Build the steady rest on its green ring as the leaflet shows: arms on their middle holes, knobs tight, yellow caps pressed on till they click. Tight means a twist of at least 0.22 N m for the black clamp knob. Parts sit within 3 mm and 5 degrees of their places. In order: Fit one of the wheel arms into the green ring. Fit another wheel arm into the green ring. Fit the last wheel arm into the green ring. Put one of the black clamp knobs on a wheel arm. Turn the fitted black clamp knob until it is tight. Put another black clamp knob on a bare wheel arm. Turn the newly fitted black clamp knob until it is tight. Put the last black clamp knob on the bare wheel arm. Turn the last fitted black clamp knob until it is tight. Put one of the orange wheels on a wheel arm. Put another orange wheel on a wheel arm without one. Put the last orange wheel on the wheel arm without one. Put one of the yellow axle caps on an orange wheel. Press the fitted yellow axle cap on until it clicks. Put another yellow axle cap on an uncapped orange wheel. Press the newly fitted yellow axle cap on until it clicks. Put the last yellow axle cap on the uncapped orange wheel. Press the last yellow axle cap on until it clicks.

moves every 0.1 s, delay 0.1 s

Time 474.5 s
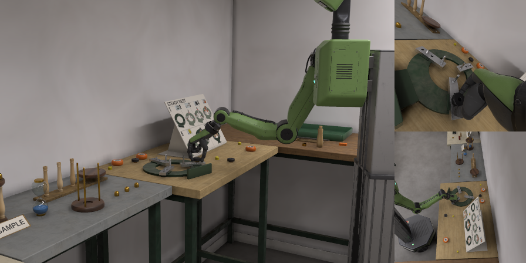C511 R501626750500600500403500525016t515526624i516569625m506544569r490542561e596593739

Rt499495500i501504500
Rt493498500i507502500
Rt485502500i513497500
Rt482507500i516493500
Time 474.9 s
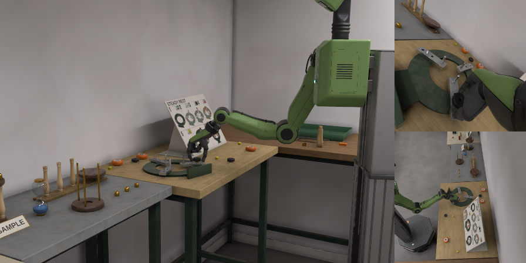C511 R501626750500600500403500525022t511521625i519573625m506544569r490542561e596593739

Rt487509500i512491500
R500500500t497511500i504490499
Rt507514499i495487497
Rt512516498i491485495
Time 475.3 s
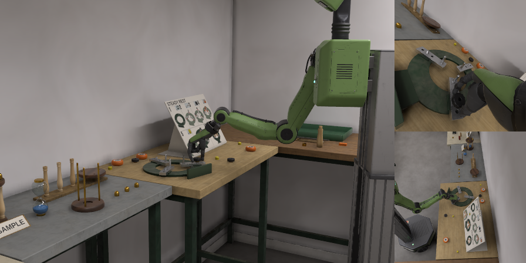C511 R501626750500600500403500525008t497531625i533563625m506544569r490542561e596593739

Rt513509499i492488496
hold
Rt513508499i493488496
Rt513509498i492488496
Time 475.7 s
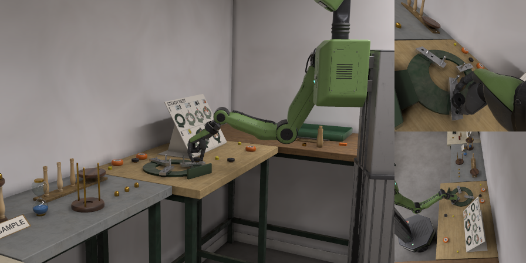C511 R501626750500600500403500525007t501532625i530563625m506544569r490542561e596593739

Rt514510497i491488495
Rt514511496i491487495
Rt514513496i493486495
Rt512515495i494485495
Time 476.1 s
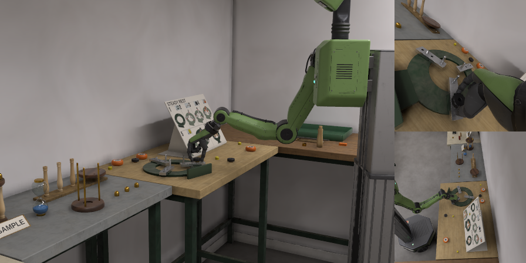C511 R501626750500600500403500525014t508527625i522568626m506544569r490542561e596593739

Rt510516495
Rt503499500i496501500
Rt501496500i499503500
Rt500495500i500504500
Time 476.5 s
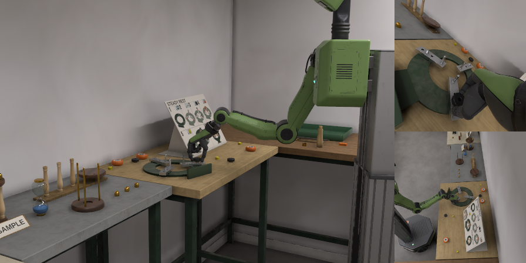C511 R501626750500600500403500525017t515525625i515570625m506544569r490542561e596593739

Rt495497500i504502500
Rt488500500i511499500
Rt483506500i516495500
Rt484509499i515492499
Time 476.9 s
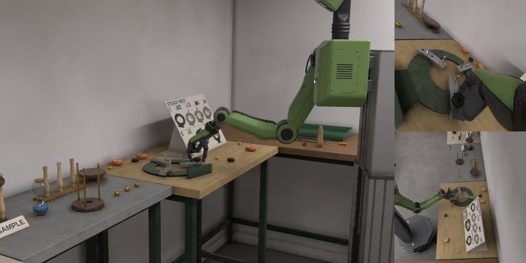C511 R501626750500600500403500525022t507521625i522572626m506544569r490542561e596593739

Rt493510499i508491499
Rt503513499i498488498
Rt510515499i492485497
Rt514510500
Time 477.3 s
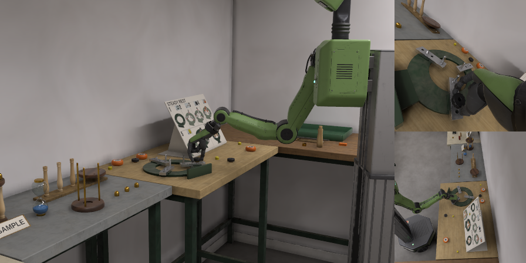C511 R501626750500600500403500525005t498533624i532563625m506544569r490542561e596593739

hold
Rt513508499i492488496
Rt513509498i491488495
Rt514509497i491488495
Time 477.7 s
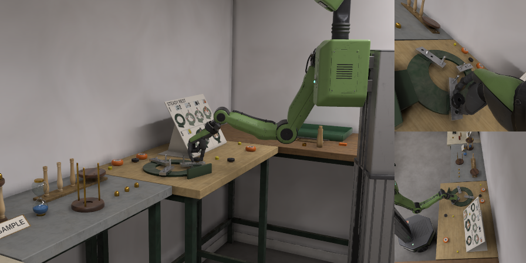C511 R501626750500600500403500525008t501531625i530564626m506544569r490542561e596593739

Rt514511497i492487495
Rt514513496i492487495
Rt513514496i493486495
Rt512515495i495485495
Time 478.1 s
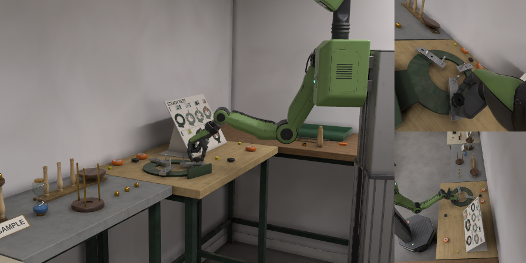C511 R501626750500600500403500525015t509527625i520568626m506544569r490542561e596593739

Rt504499500i496500500
Rt502497500i498502500
Rt501495500i500504500
Rt498496499i502503499
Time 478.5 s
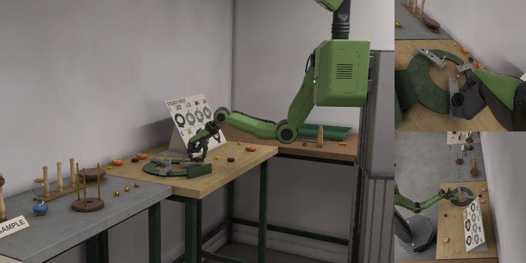C511 R501626750500600500403500525019t515524625i514571626m506544569r490542561e596593739

Rt492499500i509500500
Rt485504500i515496500
Rt483508500i517492500
R500500500t488509500i511491500
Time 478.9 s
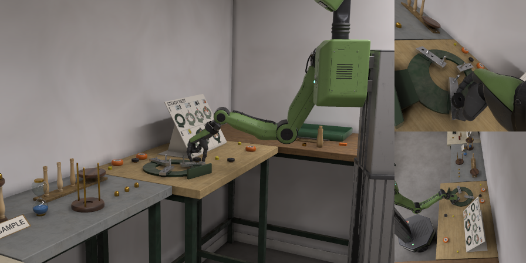C511 R501626750500600500403500525020t504523625i526571625m506544569r490542561e596593739

Rt498511500i501490499
Rt508514499i493486497
Rt512516498i491485495
Rt513509499i493488496
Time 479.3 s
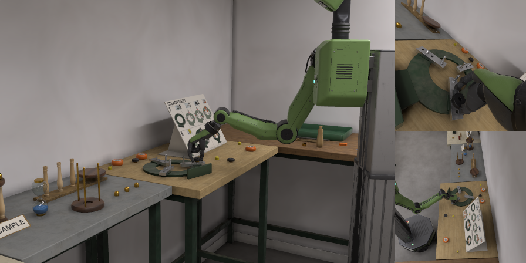C511 R501626750500600500403500525005t499533625i532563625m506544569r490542561e596593739

Rt513508499i493488496
Rt513508499i492488496
Rt513509498i491488495
Rt514510497i491488495
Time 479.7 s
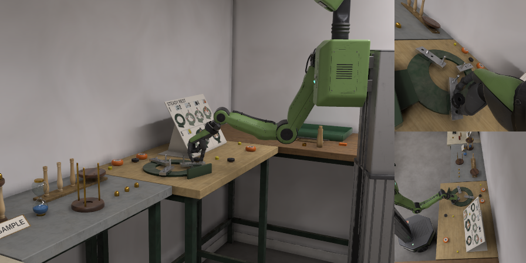C511 R501626750500600500403500525009t502531625i529564626m506544569r490542561e596593739

Rt514512496i492487495
Rt514514495i493486495
Rt512515495i494485495
Rt510516495
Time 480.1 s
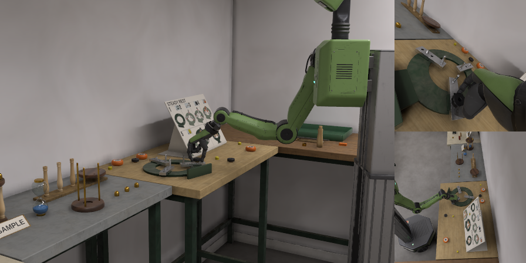C511 R501626750500600500403500525015t511526625i519569626m506544569r490542561e596593739

Rt502498500i497501500
Rt500495500i499504500
Rt499495500i501504500
Rt494497500i506502500
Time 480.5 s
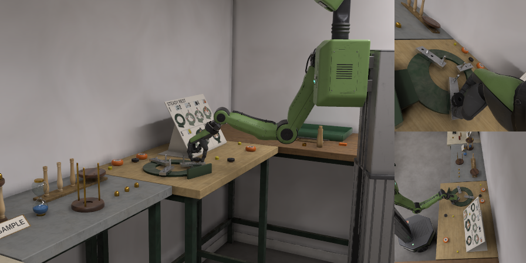C511 R501626750500600500403500525020t515523624i514572625m506544569r490542561e596593739

Rt487501500i513498500
Rt483506500i517494500
Rt485509500i514492500
Rt494511500i505490499
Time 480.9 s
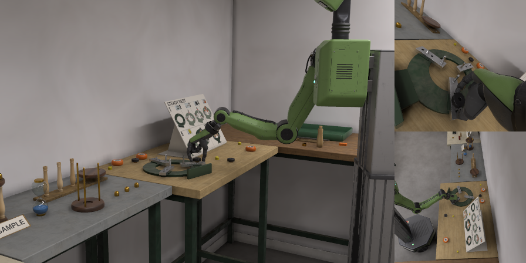C511 R501626750500600500403500525018t500524625i530569625m506544569r490542561e596593739

Rt505514500i496487498
Rt512516499i492484496
Rt514509499i492487496
hold
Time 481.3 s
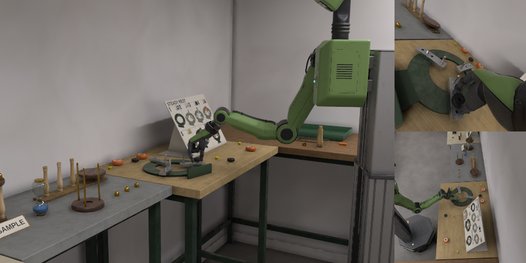C511 R501626750500600500403500525004t499534625i532562625m506544569r490542561e596593739

Rt513508499i492488496
Rt513509498i492488495
Rt514510497i491488495
Rt514511496i491488495
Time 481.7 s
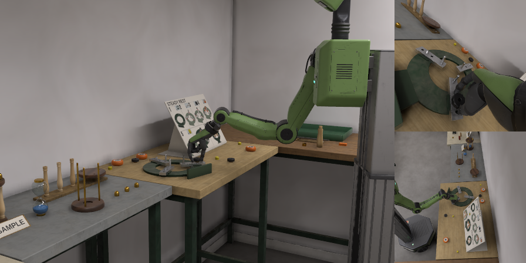C511 R501626750500600500403500525010t503530625i528565626m506544569r490542561e596593739

Rt514513496i492487495
Rt512515495i493485495
Rt511516495
Rt504499500i496500500
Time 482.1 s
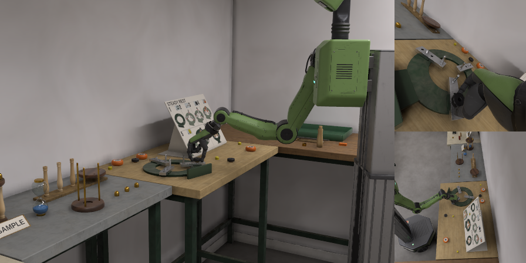C511 R501626750500600500403500525015t512526625i517569625m506544569r490542561e596593739

Rt502496500i499503500
Rt500495500i499504500
Rt497497500i503503500
Rt490500500i510500500
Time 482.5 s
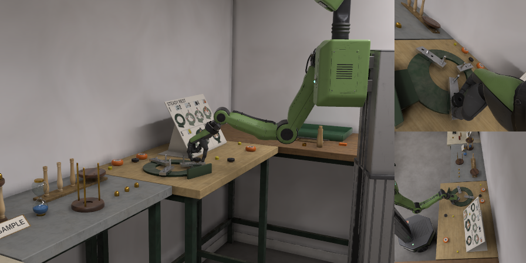C511 R501626750500600500403500525021t515522625i515572625m506544569r490542561e596593739

Rt484505500i516495500
Rt483508500i516492500
Rt490509499i509491499
Rt501512499i500489498
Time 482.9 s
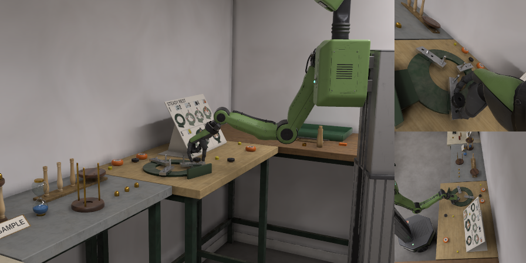C511 R501626750500600500403500525015t497526625i532567626m506544569r490542561e596593739

Rt510515499i493486496
Rt512515499i491484496
Rt512508500i492488497
Rt513508499i492488496
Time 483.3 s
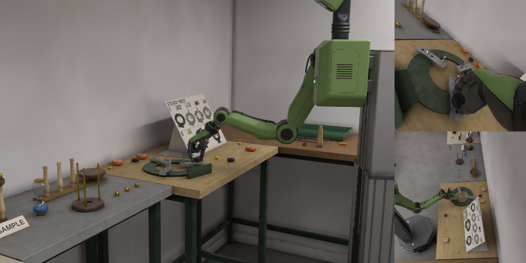C511 R501626750500600500403500525004t499534624i532562625m506544569r490542561e596593739

Rt513508498i492489495
Rt513509497i491488495
Rt513511497i491488495
Rt514512496i492487495
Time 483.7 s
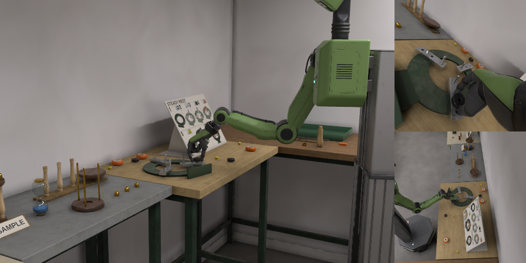C511 R501626750500600500403500525011t505529625i526566626m506544569r490542561e596593739

Ri494485495
Rt511515495i495484495
Rt509516495
Rt502498500i497501500
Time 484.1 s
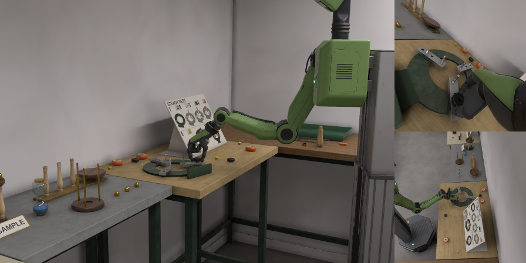C511 R501626750500600500403500525016t513526625i517569625m506544569r490542561e596593739

Rt500495500i500504500
Rt498495500i502504500
Rt492498500i507502500
Rt485502500i513497500
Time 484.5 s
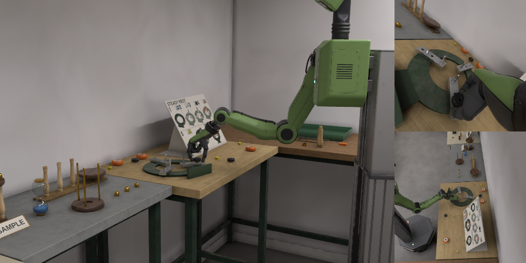C511 R501626750500600500403500525022t515521625i516573625m506544569r490542561e596593739

Rt482507500i516493500
Rt487509500i512491500
Rt497511499i504490499
Rt507514499i495487497
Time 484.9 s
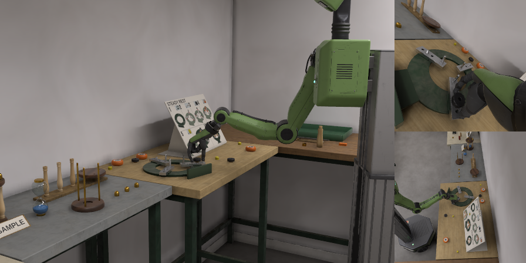C511 R501626750500600500403500525013t496527625i533566625m506544569r490542561e596593739

Rt512516498i491484495
Rt513509499i492487496
Ri493488496
Rt513507499i493488496
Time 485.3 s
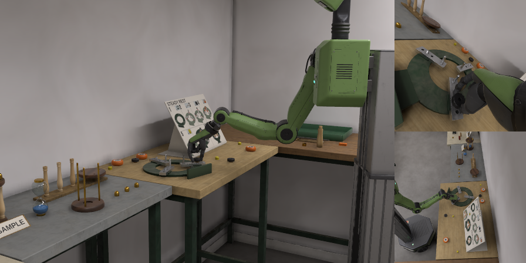C511 R501626750500600500403500525005t500534624i530563625m506544569r490542561e596593739

Rt513509498i492488495
Rt514510497i491488495
Rt514511496i491487495
Rt514513496i493486495
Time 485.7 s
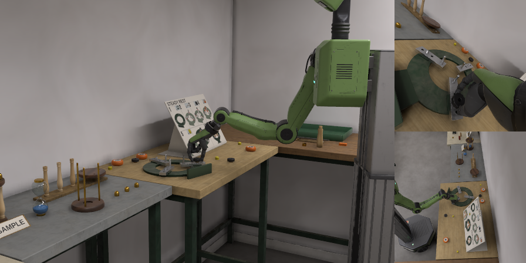C511 R501626750500600500403500525012t505529625i524567626m506544569r490542561e596593739

Rt513514495i495485495
Ri497484496
Rt504499500i497500500
Rt501496500i498503500
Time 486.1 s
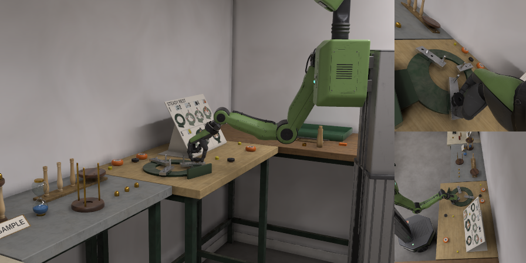C511 R501627750500600500403500525016t515526624i515569625m506544569r490542561e596593739

R500500499t500495500i500504500
Rt495497500i504502500
Rt488500500i511499500
Rt483505500i516494500
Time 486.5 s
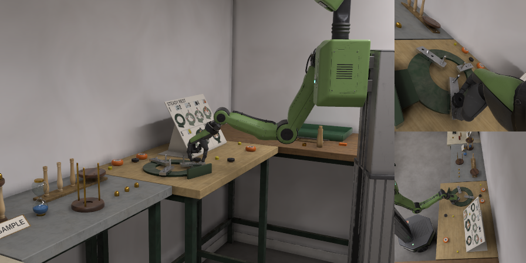C511 R501627750500600500403500525022t513521624i517573626m506544569r490542561e596593739

Rt484509500i515492500
Rt493510500i508491499
Rt503513500i498488498
Rt511515499i492485496
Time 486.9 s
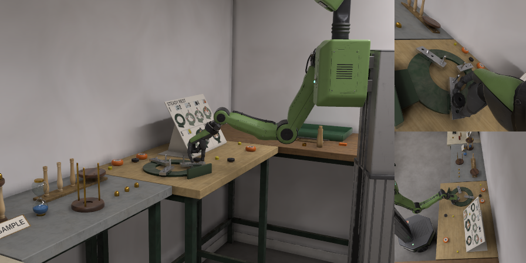C511 R501627750500600500403500525009t496530625i533564625m506544569r490542561e596593739

Rt514510499
Ri493488496
Rt512508499i493488496
Rt513509498i492488495
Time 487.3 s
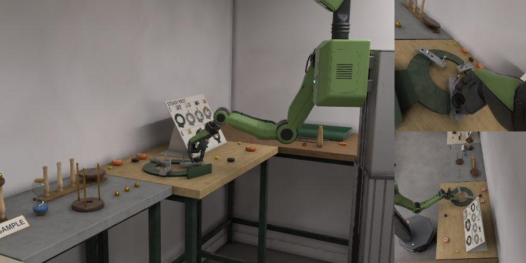C511 R501627750500600500403500525006t501532625i531563625m506544569r490542561e596593739

Rt513510497i491488495
Rt514511497i491487495
Rt514512496i492486495
Rt514514495i494486495
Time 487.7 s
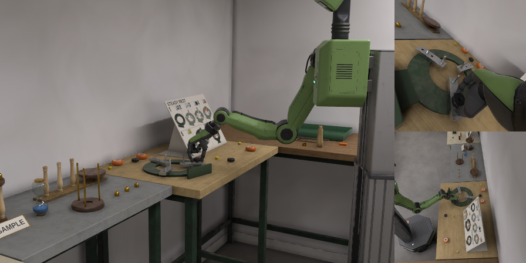C511 R501627750500600500403500525013t506528625i523567626m506544569r490542561e596593739

Ri496485495
Rt505499500i496500500
Rt502497500i498502500
Rt501495500i499504500
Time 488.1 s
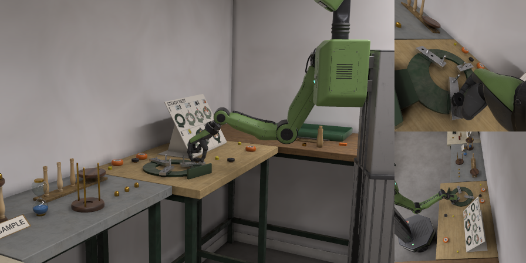C511 R501627750500600500403500525017t515525625i515570626m506544569r490542561e596593739

Rt498496500i501503500
Rt491499500i508500500
Rt484504500i514496500
Rt483508500i517492500
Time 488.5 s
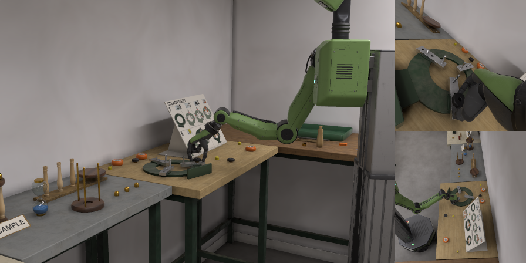C511 R501627750500600500403500525022t510521625i520572626m506544569r490542561e596593739

Rt489509499i511491499
Rt499511500i502490499
Rt508514499i494486497
Rt512515499i491485496
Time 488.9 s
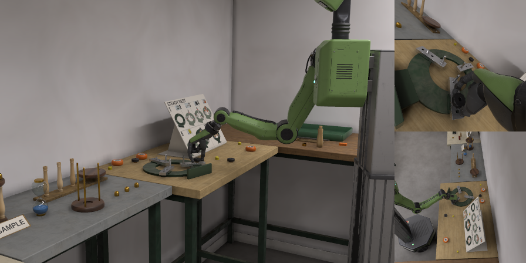C511 R501626750500600500403500525007t497532624i533563625m506544569r490542561e596593739

Rt513509499i492488496
hold
Rt513509498i492488495
Rt513510497i492488495
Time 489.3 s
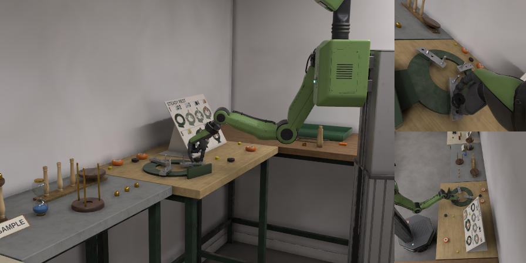C511 R501626750500600500403500525008t501531625i530564626m506544569r490542561e596593739

Rt514511497i491488495
Rt514512496i492487495
Rt514514496i493486495
Ri495485495
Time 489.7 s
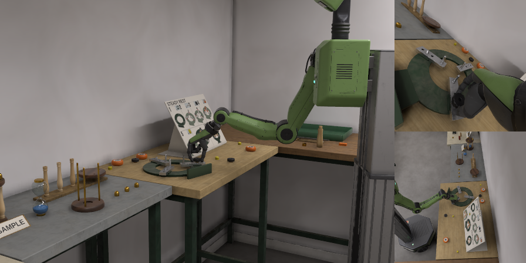C511 R501627750500600500403500525014t508527625i521568626m506544569r490542561e596593739

Rt510516495
Rt503498500i497501500
Rt501495499i499504500
Rt499495500i500504500
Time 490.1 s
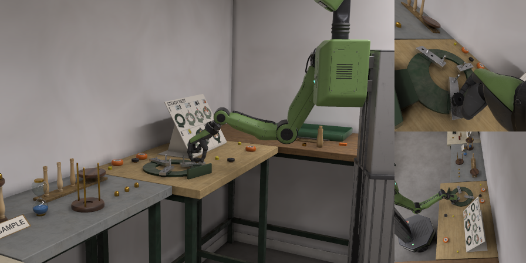C511 R501627750500600500403500525017t515525625i515570625m506544569r490542561e596593739

Rt494497500i505502500
Rt487501500i512498500
Rt483507500i517493500
Rt485509500i515492500
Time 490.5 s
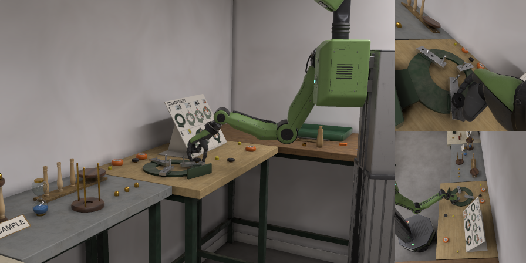C511 R501627750500600500403500525021t506522625i523572625m506544569r490542561e596593739

Rt495511500i506490499
Rt505513500i496488498
Rt511516499i491485496
Rt513509499
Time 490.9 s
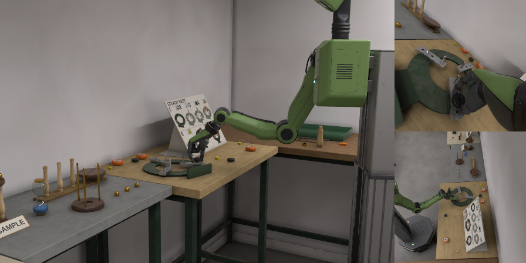C511 R501626750500600500403500525005t499533625i532563625m506544569r490542561e596593739

Ri493488496
Rt513508499i492488496
Rt513509498i492488495
Rt513511497i491488495
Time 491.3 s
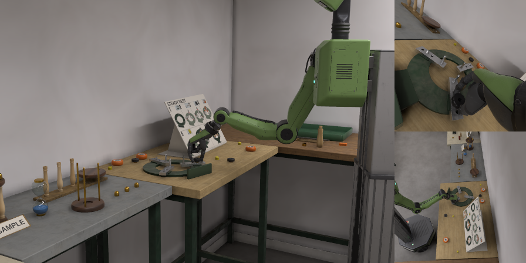C511 R501626750500600500403500525009t502530625i529564626m506544569r490542561e596593739

Rt514512496i492487495
Rt514513496i492487495
Rt513515495i494485495
Ri496485495
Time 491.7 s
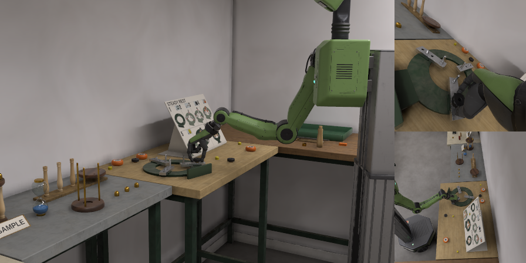C511 R501627750500600500403500525015t511526625i520568626m506544569r490542561e596593739

Rt503499499i496500499
Rt501497500i498503500
Rt500495500i499504500
Rt497497500i503503500
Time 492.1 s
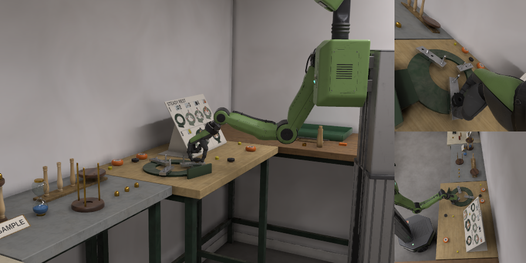C511 R501627750500600500403500525019t515524624i515571625m506544569r490542561e596593739

R500500500t490499500i510500500
Rt484505500i516495500
Rt483508500i516492500
Rt490510500i509491500
